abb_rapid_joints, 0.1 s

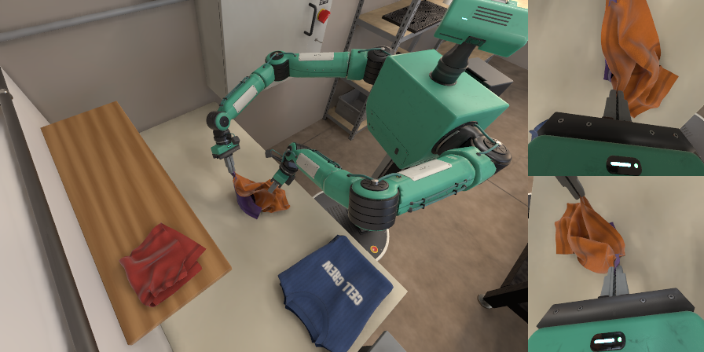R joints 79 33 -91 68 112 -68 -97, 708 -151 942, -7 50 -86, 83 51 22, 3. L joints 97 9 -120 102 63 -64 55, 572 -24 921, 42 1 -91, -69 -65 -32, 2. Torso joints 700. Base. Camera 818 473 1776, -22 -54 -81, -95 31 5
T_ROB_R: MoveAbsJ [78.7,32.6,-90.6,67.7,112.3,-67.9,-97.3], vmax, fine, tool0;
T_ROB_R: g_MoveTo 2.5;
T_ROB_L: MoveAbsJ [96.6,9.1,-120.1,102.0,62.9,-64.3,55.1], vmax, fine, tool0;
T_ROB_L: g_MoveTo 1.9;
Set_torso [699.7];
Set_base [0.0,0.0,0.0];

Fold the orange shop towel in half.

T_ROB_R: MoveAbsJ [79.6,32.0,-89.9,67.0,111.9,-71.0,-102.9], vmax, fine, tool0;
T_ROB_R: g_MoveTo 0.5;
T_ROB_L: MoveAbsJ [98.4,13.0,-118.8,103.8,66.6,-62.8,49.9], vmax, fine, tool0;
T_ROB_L: g_MoveTo 0.0;
Set_base [0.1,-0.1,0.0];
